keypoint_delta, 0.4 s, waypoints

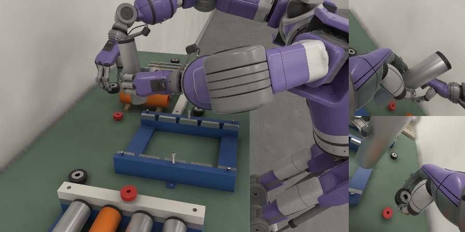R -197 400 878, -1 100 -1, -51 -1 -86, 40, tips 15 19 124, 24 74 125, 7 74 125, -10 43 55. L -114 324 784, -52 15 84, 84 -9 54, 42, tips 15 -18 124, 21 -74 125, 4 -74 126, -12 -75 121. Base. Camera 1345, 0 51 86, 100 -1 0

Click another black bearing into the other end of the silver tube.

R500500500493499487507500512t502520496i499490498m500490497r500500500 L500500500488501491513498507t502477495i500512497m500508498r500503499 B492431500
